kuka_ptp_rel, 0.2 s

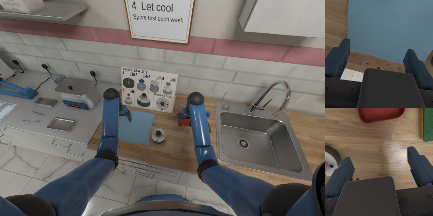R joints -5 18 99 0 -113 5, 546 -176 144, 8 1 -100, 0 -100 -1, 94. L joints 3 27 83 0 -110 -7, 588 239 126, 0 0 -100, -7 -100 0, 94. Torso joints 830. Base. Camera 107 -2 840, 62 -2 -78, -4 -100 0

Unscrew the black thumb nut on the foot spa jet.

R: PTP_REL {A1 4.04, A2 -1.84, A3 1.49, A4 0.40, A5 0.31, A6 -3.87}
L: PTP_REL {A1 -2.88, A2 -1.11, A3 1.61, A4 -0.01, A5 -0.61, A6 -13.32}
L: GRIP(54.0)
SET_base({forward 0.3, left -0.1, turn_left -0.02})
